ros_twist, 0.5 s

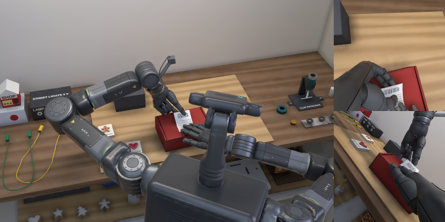R 372 127 844, 14 29 -95, 40 86 32, 30, tips 55 104 74, 27 144 97, 4 154 101, -18 145 97, -40 123 85. L 459 238 924, -2 -76 -64, -55 -53 64, 17, tips 15 -32 124, 24 -64 125, 6 -62 125, -10 -41 64, -21 -40 58. Base. Camera -619 -180 1986, 68 30 -67, 40 -91 0

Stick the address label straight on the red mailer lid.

right_twist: {linear: {x: 0.000, y: 0.000, z: 0.000}, angular: {x: 0.00, y: 0.00, z: 0.00}}
right_gripper: {position: 0.026}
right_thumb: {thumb_x: 0.000, thumb_y: 0.000, thumb_z: 0.000}
right_index: {index_x: -0.001, index_y: 0.001, index_z: -0.002}
right_middle: {middle_x: 0.001, middle_y: -0.003, middle_z: 0.004}
right_ring: {ring_x: 0.002, ring_y: -0.003, ring_z: 0.003}
right_little: {little_x: 0.000, little_y: 0.000, little_z: 0.000}
left_twist: {linear: {x: 0.029, y: 0.033, z: 0.012}, angular: {x: 0.00, y: 0.00, z: 0.00}}
left_gripper: {position: 0.016}
left_thumb: {thumb_x: 0.000, thumb_y: 0.000, thumb_z: 0.000}
left_index: {index_x: 0.000, index_y: 0.000, index_z: 0.000}
left_middle: {middle_x: 0.000, middle_y: 0.000, middle_z: 0.000}
left_ring: {ring_x: 0.000, ring_y: 0.000, ring_z: 0.003}
left_little: {little_x: 0.000, little_y: 0.000, little_z: 0.000}
cmd_vel: {linear: {x: 0.000, y: 0.000}, angular: {z: 0.000}}
